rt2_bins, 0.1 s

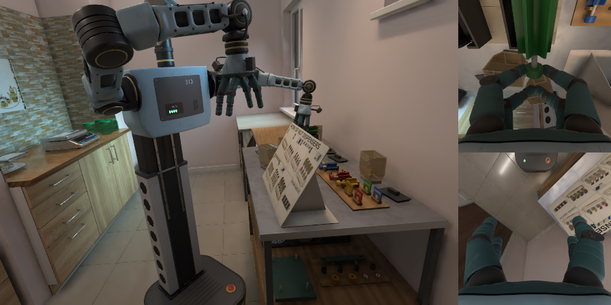R 410 -18 410, 0 0 -100, 0 100 0, 112, tips 19 -66 131, 19 66 131, -19 66 131, -19 -66 131. L 252 621 193, -15 -15 -98, 69 -72 1, 18, tips 19 16 130, 19 -18 130, -19 -5 127, -19 5 126. Base. Camera 847 -518 494, -67 68 -30, 73 68 -9

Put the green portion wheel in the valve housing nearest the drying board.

0 128 128 128 128 128 128 0 128 128 128 128 128 128 128 128 128 128 128 128 128 128 128 128 128 128 249 128 128 128 128 128 128 128 128 128 128 128 128 128 128 128
